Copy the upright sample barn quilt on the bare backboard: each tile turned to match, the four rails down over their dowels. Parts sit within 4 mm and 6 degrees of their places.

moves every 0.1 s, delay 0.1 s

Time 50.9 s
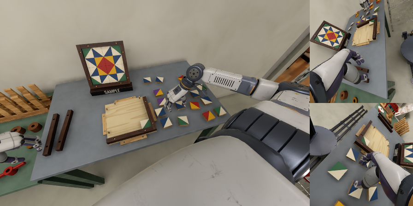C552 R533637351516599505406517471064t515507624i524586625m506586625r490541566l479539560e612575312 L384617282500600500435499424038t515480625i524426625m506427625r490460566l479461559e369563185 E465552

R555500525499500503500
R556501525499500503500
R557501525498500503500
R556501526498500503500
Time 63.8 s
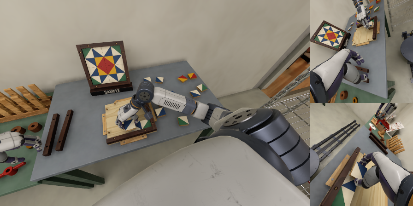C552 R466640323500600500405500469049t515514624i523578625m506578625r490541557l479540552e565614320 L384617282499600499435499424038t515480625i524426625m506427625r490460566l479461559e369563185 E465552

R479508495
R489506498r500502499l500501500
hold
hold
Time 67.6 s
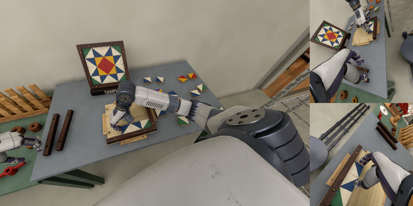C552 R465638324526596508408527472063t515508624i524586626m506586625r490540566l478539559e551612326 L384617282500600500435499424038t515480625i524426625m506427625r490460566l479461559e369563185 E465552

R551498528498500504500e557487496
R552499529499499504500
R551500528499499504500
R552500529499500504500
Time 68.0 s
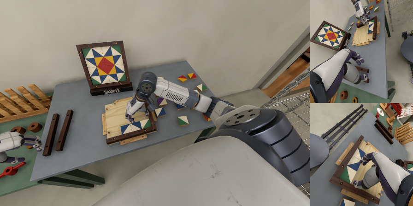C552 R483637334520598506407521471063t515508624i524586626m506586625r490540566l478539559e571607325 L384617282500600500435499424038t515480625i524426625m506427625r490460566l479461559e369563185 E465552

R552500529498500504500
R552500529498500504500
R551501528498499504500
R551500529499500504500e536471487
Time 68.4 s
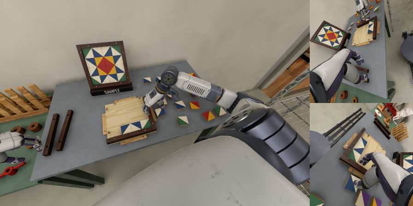C552 R503637345514599504406515470063t515508624i524586626m506586625r490540566l478539559e592596321 L384617282500600500435499424038t515480625i524426625m506427625r490460566l479461559e369563185 E465552

R552500529499500503500
R551501528499500503500
R550502528499499504500
R547505526499499504500
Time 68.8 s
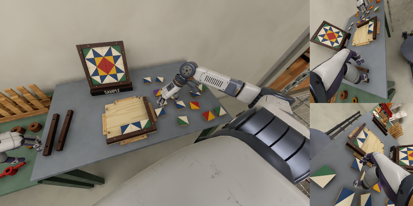C552 R523637356509600503405510470063t515508624i524586626m506586625r490540566l478539559e605585316 L384617282500600500435499424038t515480625i524426625m506427625r490460566l479461559e369563185 E465552

R538513521499500504500
R528521515498500503500
R517523509498500504500
R508520505499499503500
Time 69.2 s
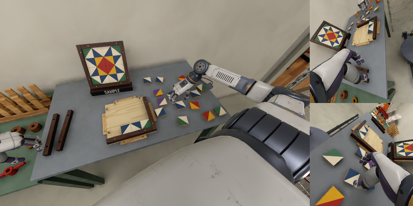C552 R538641364503600501405503469063t515508624i524586626m506586625r490540566l478539559e609582313 L384617282500600500435499424038t515480625i524426625m506427625r490460566l479461559e369563185 E465552

R503513502500500502500
R501505500500500501500
hold
hold
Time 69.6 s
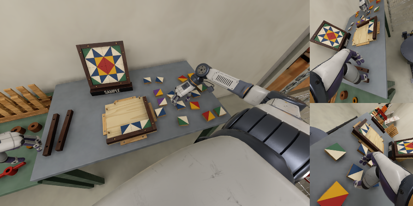C552 R540647366499600500405499469063t515508624i524586626m506586625r490540566l478539559e608586311 L384617282499600500435499424038t515480625i524426625m506427625r490460566l479461559e369563185 E465552

hold
R499506500500500499500
R499512500
R500515500
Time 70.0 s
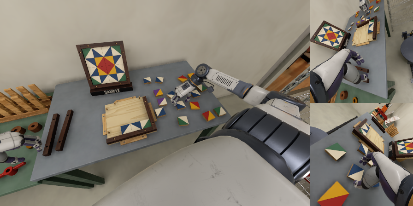C552 R540648366500600500405500469063t515508624i524586626m506586625r490540566l478539559e608586311 L384617282499600500435499424038t515480625i524426625m506427625r490460566l479461559e369563185 E465552

R500513500t500506500i500495500m500495500
R500510500
R500507500i500495500m500495500
Rt500504500i500495500m500495500
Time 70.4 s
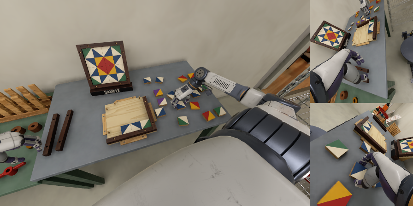C552 R540653366500600500405500469054t515512624i524581626m506582626r490540566l478539559e606589311 L384617282499600500435499424038t515480625i524426625m506427625r490460566l479461559e369563185 E465552

R500502500t500504500i500495500m500495500
Rt500501500i500499500m500499500
R500499500t500506500i500499500m500498499r500500499
R500493500t501512499i500496500m500496499r500500497l501500497
R499485500t501514498i499494499m500494498
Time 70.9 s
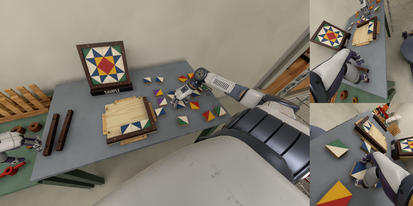C552 R540653366500600500405500469052t515513624i524579626m506579626r490540566l478539559e606589311 L384617282499600500435499424038t515480625i524426625m506427625r490460566l479461559e369563185 E465552

R494475498r500500497
R487470495t500513498i499492499m500492498r500500497l500500498
R472473489r500500497l500500498
R459481485m500493499r500500497l500501498
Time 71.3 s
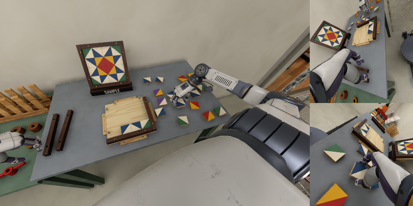C552 R538645365500600500405500469050t515515624i523579625m506579625r490540562l479539556e608585312 L384617282499600500435499424038t515480625i524426625m506427625r490460566l479461559e369563185 E465552

R450490481
R448496481i500493499r500501497l500501498
R447499480500501500500
R446500480
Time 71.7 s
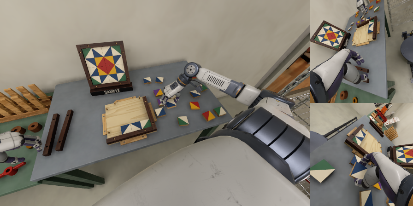C552 R521640358501600500405501469049t515514624i524579625m506579625r491540559l479540554e603589315 L384617282499600499435499424038t515480625i524426625m506427625r490460566l479461559e369563185 E465552

R446500480r499501499l500501498
R447500480
R449500480
R452500481t501514499r500502499
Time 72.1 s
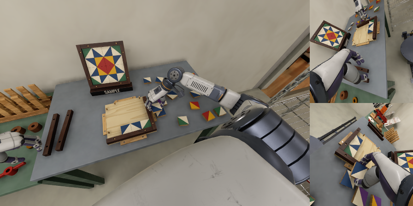C552 R500640351501600500405501470049t515514624i524578625m507579625r490541557l478542551e591599320 L384617282499600499435499424038t515480625i524426625m506427625r490460566l479461559e369563185 E465552

R457501484500501501500
R464503487
R474506490
R482508493
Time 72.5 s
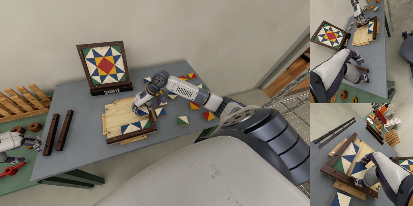C552 R483640344500600500404500470049t515514625i524578625m507579625r490543556l478542551e578606322 L384617282499600499435499424038t515480625i524426625m506427625r490460566l479461559e369563185 E465552

R490506496
hold
hold
hold
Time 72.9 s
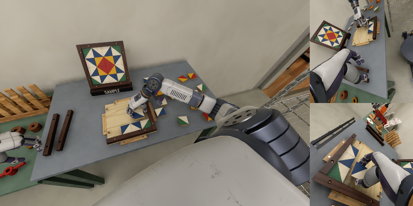C552 R478643342500600500404500470049t515514625i524578625m507579625r490543556l478542551e574609322 L384617282499600500435499424038t515480625i524426625m506427625r490460566l479461559e369563185 E465552

R501505501500501500500
R502510501500502500500t502514498
R501515501
R501515500
R500512499
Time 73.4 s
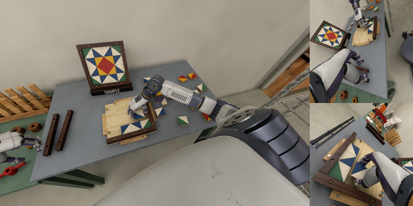C552 R478646342500600500404500472049t516514625i524578625m507579625r490543556l478542551e574609321 L384617282499600500435499424038t515480625i524426625m506427625r490460566l479461559e369563185 E465552

R501509498
R500506498
R501504497t501511499i499495500m500495500
R501502498t500504500i500498500m500498500
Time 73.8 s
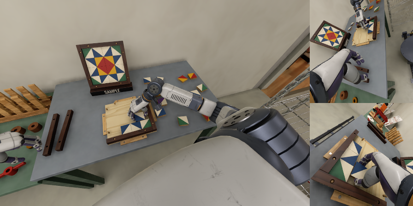C552 R478650342500600500404500472049t516514625i524579625m507579625r490543556l478542551e575610320 L384617282499600500435499424038t515480625i524426625m506427625r490460566l479461559e369563185 E465552

R502501499t500499500i500501500m500501500
R502500500500500498500t500497500i500503500m500503500
R500499500501500495500t500495500i500505500m500505500
R498496500503499490500t500495500i500505500m500505500r500498503l500499504
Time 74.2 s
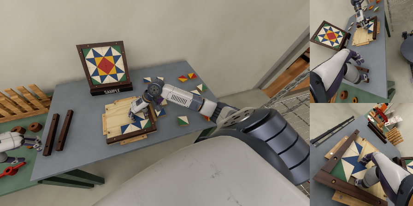C552 R479650341501600500404501472053t515513625i524581625m507581626r490543556l478542551e575610320 L384617282499600500435499424038t515480625i524426625m506427625r490460566l479461559e369563185 E465552

R496494499505498485500t500497500i500503500m500503500r500498506l500499503
R497492499506499482500r500500505l501498506
R499493499506500483500r500500503l500499503
R506495502504500489500r500500502l500500503
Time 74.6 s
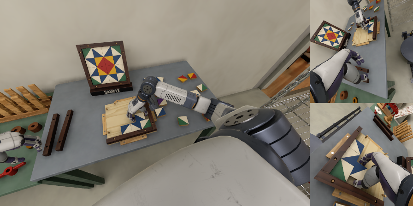C552 R479648341518598505406519471062t515508625i524585626m507585626r490541561l478540555e568609325 L384617282499600499435499424038t515480625i524426625m506427625r490460566l479461559e369563185 E465552

R512498504r500500502l500500502
R515499505r500500502
R513500503500500500500r500500502
R508500502l501500501
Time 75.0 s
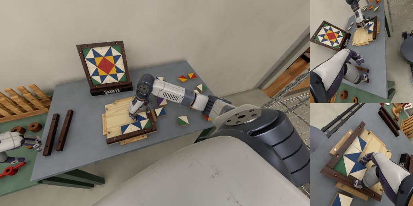C552 R482647343528596509408529472062t515508625i524585626m507585626r490541564l478540558e567607327 L384617282499600500435499424038t515480625i524426625m506427625r490460566l479461559e369563185 E465552

Rr500499501
Rr500499501
Rr500499501
hold
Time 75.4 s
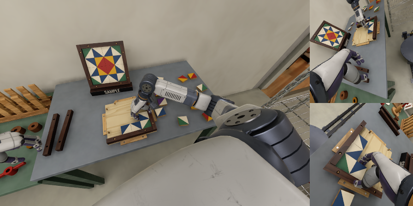C552 R484647343528596509408529472062t515508625i524585626m507586626r490540566l479540559e569606327 L384617282500600500435499424038t515480625i524426625m506427625r490460566l479461559e369563185 E465552

R498499500
R496498499500500499500
R495493498
R497484499
R501477507500501501500t500499500i500501500m500501500
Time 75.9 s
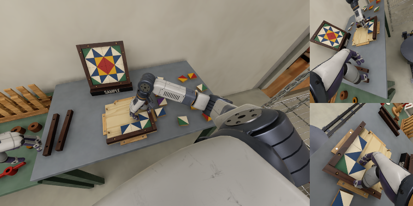C552 R483645343529595509409530472062t515508625i524585626m507585626r490540566l479540559e568607327 L384617282499600499435499424038t515480625i524426625m506427625r490460566l479461559e369563185 E465552

R507477522502504503500
R513483537504506504500
R517491550505507504500
R519497556505507504500
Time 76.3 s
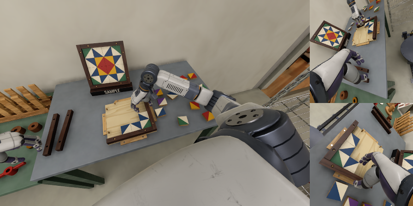C552 R486637352525596511406527478064t515508625i524586626m507586626r490540566l479540559e570603330 L384617282500600500435499424038t515480625i524426625m506427625r490460566l479461559e369563185 E465552

R519499559505507505500
R519499559505507505500
R519500559505508505500
R519500558505508505500
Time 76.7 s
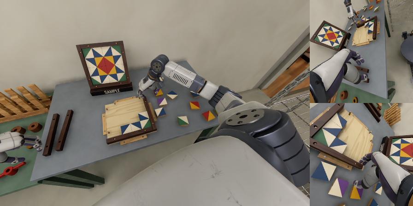C552 R493637375521597514403522489064t515507625i524586626m507586626r490540566l479540559e574599331 L384617282499600500435499424038t515480625i524426625m506427625r490460566l479461559e369563185 E465552

R519500558505507505500
R519500559505507505500
R519500558505507505500
R519501557505507505500
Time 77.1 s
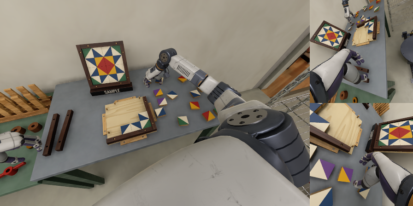C552 R501637398516597518401516500064t515507625i524586626m507586626r490540566l479540559e572596334 L384617282499600500435499424038t515480625i524426625m506427625r490460566l479461559e369563185 E465552

R518501556505508506500
R516507550505508506500
R512516540505507505500
R508523526505507505500
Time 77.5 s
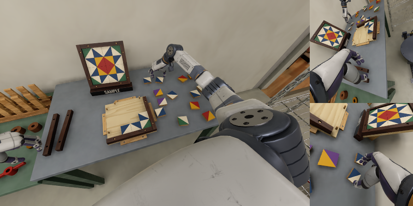C552 R507639419510597522401508511064t515507625i524586626m507586626r490540566l479540559e566593338 L384617282499600500435499424038t515480625i524426625m506427625r490460566l479461559e369563185 E465552

R505524514505507505500
R503519505504506504500
R501510502
R499503500501501501500
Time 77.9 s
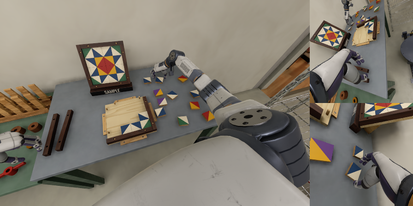C552 R509647425506596526402501520064t515507625i524586626m507586626r490540566l479540559e564596337 L384617282499600500435499424038t515480625i524426625m506427625r490460566l479461559e369563185 E465552

hold
hold
hold
hold
R501506500
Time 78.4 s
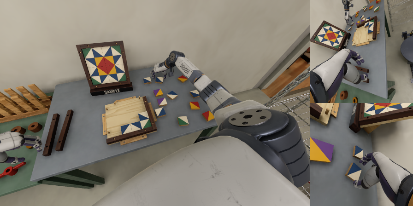C552 R509647425506596527402500520064t515507625i524586626m507586626r490540566l479540559e564597336 L384617282499600500435499424038t515480625i524426625m506427625r490460566l479461559e369563185 E465552

R501511499
R500515499
R499513500t500504500i500495500m500495500
R499510500
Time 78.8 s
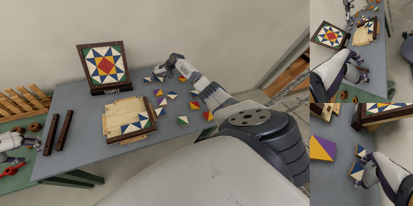C552 R509651425506596527402500520064t515508625i524586626m507586626r490540566l479540559e563598336 L384617282499600500435499424038t515480625i524426625m506427625r490460566l479461559e369563185 E465552

R500507500t500504500i500495500m500495500
Rt499504500i500495500m500494500
Rt499504500i500495500m500494500
Rt500504500i500495500m500498500
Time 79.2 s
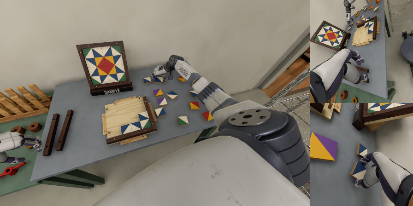C552 R509653425506596527402500520052t515512625i524580626m507579626r490540566l479540559e562598336 L384617282499600500435499424038t515480625i524426625m506427625r490460566l479461559e369563185 E465552

Rt500499500i500495500m500500499
R501493500t500504500i500498500m500497499
R500484499500501500500t501509499i499496499m499494498r500500498l500500498
R496473494499507501500t501515498i499495499m499493499r500500497
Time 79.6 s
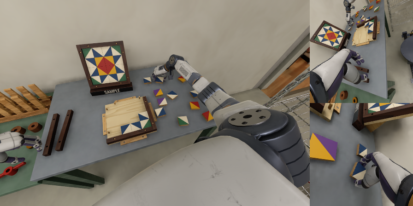C552 R509652424506596527402500520051t515511625i524577626m507578625r490540566l479540559e562598336 L384617282500600500435499424038t515480625i524426625m506427625r490460566l479461559e369563185 E465552

R492469485498514501500r500500497l501500497
R484473471498518501500t500514498i500493499m500492498r500500497
R478482459498520501500m500492498r500500497l501500498
R474492451498520501500r500500497l500500498 L500500500
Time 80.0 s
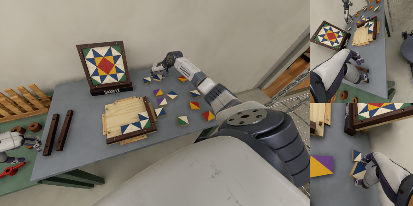C552 R505641417510597524407500537049t515513624i524577625m506577625r490540562l479540556e569598333 L384617282500600500435499424038t515480625i524426625m506427625r490460566l479461559e369563185 E465552

R473497449499520501500
R472500448499520501500r500500497l500500498e497523481
R472500447499520500500e488526481
R472500447499521500500r500501498l500501498
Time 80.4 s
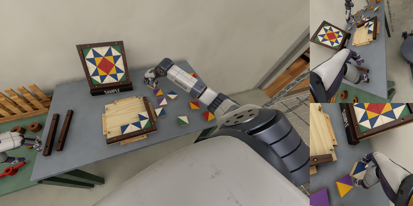C552 R495640397514597519420499561049t515513624i524577625m506577625r490540559l479540553e573605326 L384617282500600500435499424038t515480625i524426625m506427625r490460566l479461559e369563185 E465552

R472499448499520499500
R472500449499520499500
R474500452500520499500r499501499l500501499
R477502456500521498500
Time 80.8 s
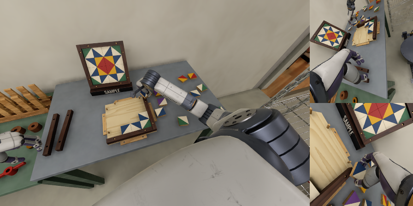C552 R485640377519597514440500580049t515513624i524577625m506577625r491541557l479541552e565615319 L384617282499600499435499424038t515480625i524426625m506427625r490460566l479461559e369563185 E465552

R480504463500520498500
R485507473501520497500r500502499
R489509482501519497500
R494507491501512498500
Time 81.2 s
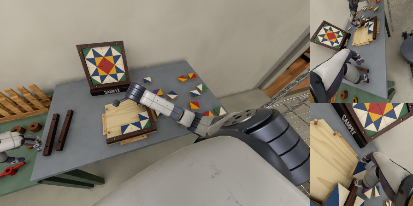C552 R478641363524596510464500593049t515513624i524577625m506577625r490542556l478542551e552622313 L384617282499600500435499424038t515480625i524426625m506427625r490460566l479461559e369563185 E465552

R498503496500505499500
R500501499
hold
hold
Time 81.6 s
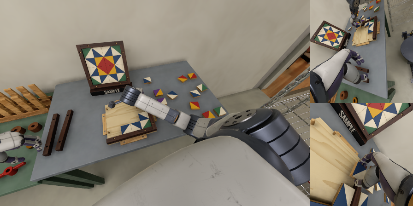C552 R477643361526596508471500596049t515513624i524577625m506577625r490543556l478542551e547623311 L384617282499600500435499424038t515480625i524426625m506427625r490460566l479461559e369563185 E465552

R499505502
R500510503
R500515502500500501500
R501515501
